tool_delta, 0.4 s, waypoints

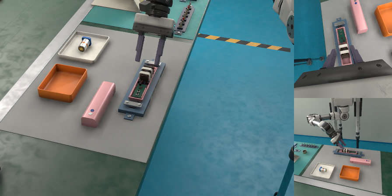R 24 716 1065, -17 78 -59, -96 -1 27, 45. Base. Camera 792, 2 63 78, 100 -3 0

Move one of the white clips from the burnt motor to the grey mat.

R479500525500501500500 B500500500
